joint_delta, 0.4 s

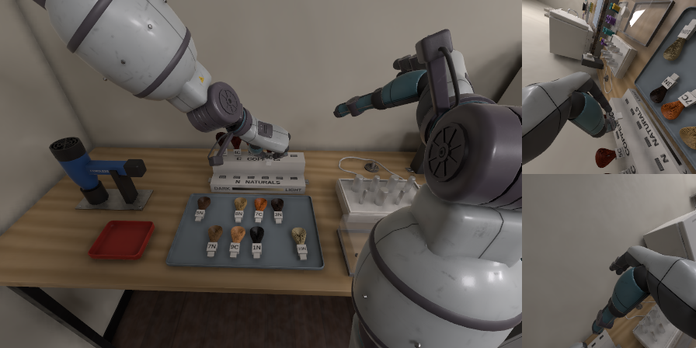R joints 62 -12 -17 139 -7 -89 60, 672 24 402, 62 68 -39, 79 -52 33, 119, tips 21 -14 152, 30 130 154, 6 130 155. L joints -7 146 11 121 -11 -15 90, 742 245 159, 55 25 -80, -41 91 0, 7, tips 22 -40 153, 24 -78 155, 9 -56 78. Torso joints 399. Camera 226 35 541, 71 32 -63, 42 -91 0

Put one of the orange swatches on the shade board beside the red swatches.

R499500500500501500500500t500500500 L407409579481503329283493t502488496i501511497m500500500
